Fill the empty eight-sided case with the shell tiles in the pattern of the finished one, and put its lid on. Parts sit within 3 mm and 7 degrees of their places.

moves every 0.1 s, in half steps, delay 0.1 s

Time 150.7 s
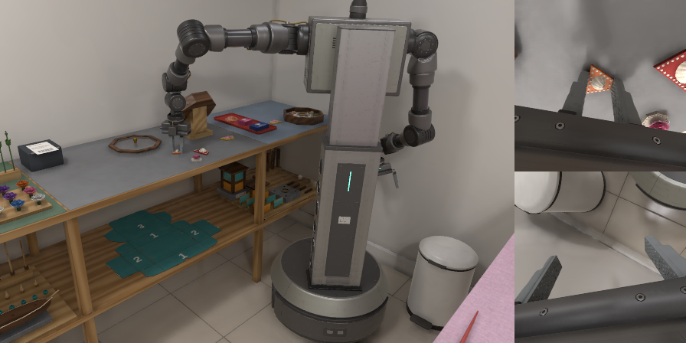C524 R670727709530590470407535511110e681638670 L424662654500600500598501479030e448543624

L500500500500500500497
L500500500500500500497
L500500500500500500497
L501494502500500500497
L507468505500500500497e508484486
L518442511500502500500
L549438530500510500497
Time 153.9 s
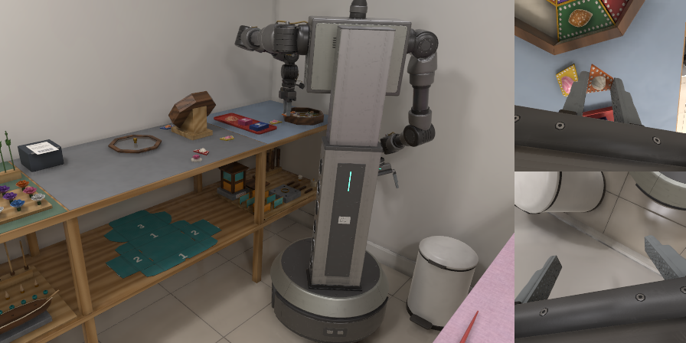C524 R670727709530590470407535511110e681638670 L550649771500600499526499403030e498555755

L575502607502524499500
L572504606502524499500
L564506597502522499500
L552506583503518501500
L536504563503514501500
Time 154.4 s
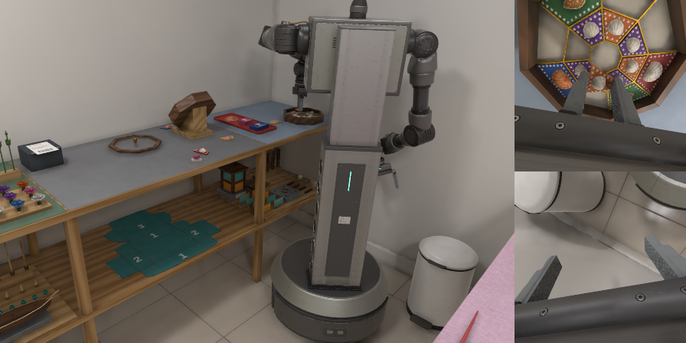C524 R670727709530590470407535511110e681638670 L568650797500600499506499400030e526555761

L521502541502508499500
L509502520
hold
L498500501
L497500499501500502500
hold
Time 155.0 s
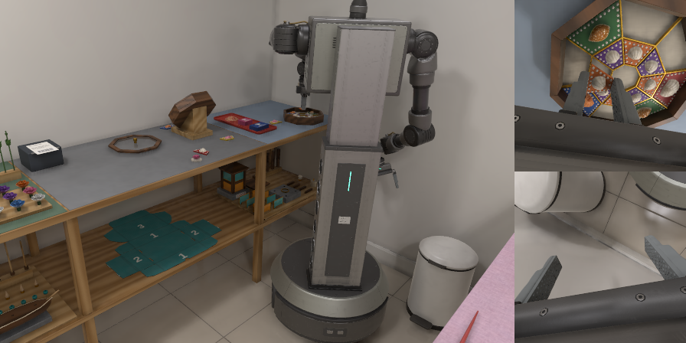C524 R670727709530590470407535511110e681638670 L571650803500600500502500400030e534556761

L499510498502502499500
L497522499501500497500
L497528499
L498526501
L501520502
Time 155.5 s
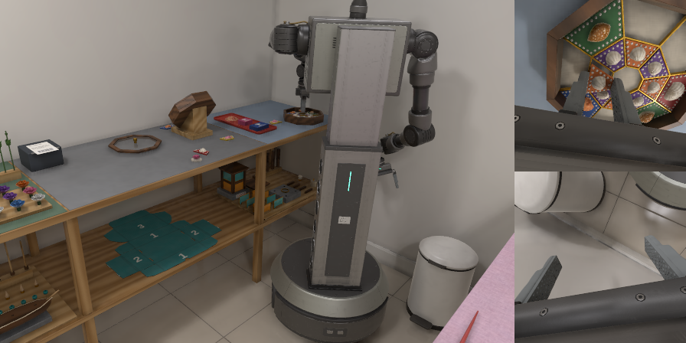C524 R670727709530590470407535511110e681638670 L571655802501600500502500400030e534559761

L502512499
L500506500
hold
L500500500
hold
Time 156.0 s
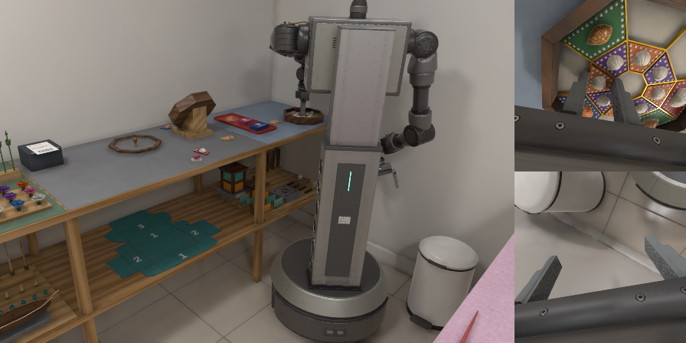C524 R670727709530590470407535511110e681638670 L571657803501600500502500400030e535560761

L500500500500500500505
hold
hold
hold
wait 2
L500470500
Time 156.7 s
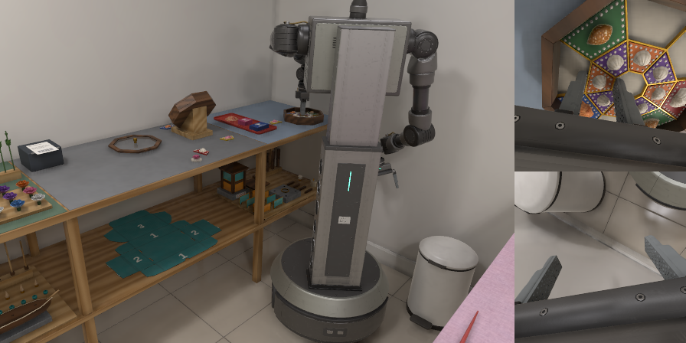C524 R670727709530590470407535511110e681638670 L571657802501600500502500400035e535560761

L498446497500500500539
L486454483500498500500
L470482464500496500500
L449496442500490500500
L432498421499484498500e391490486
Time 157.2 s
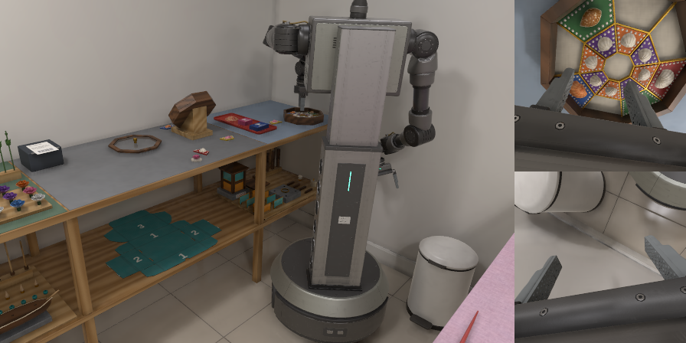C524 R670727709530590470407535511110e681638670 L565649795501600501506501400074e521554761

L422500406499482498500e381494476
L416500400500480500500
L414502397498480501500
L415500399498480501500
L413500395498480501500
